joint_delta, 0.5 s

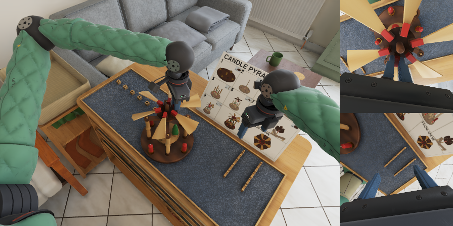R joints 127 39 -115 108 -64 82 4, 717 -143 988, 0 0 -100, 84 -55 0, 80. L joints 114 43 -94 117 111 -93 41, 636 120 995, 0 0 -100, 54 84 0, 11. Torso joints 452. Camera 245 -160 1566, 48 38 -79, 63 -77 2

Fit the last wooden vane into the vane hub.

L500500500499501499500513
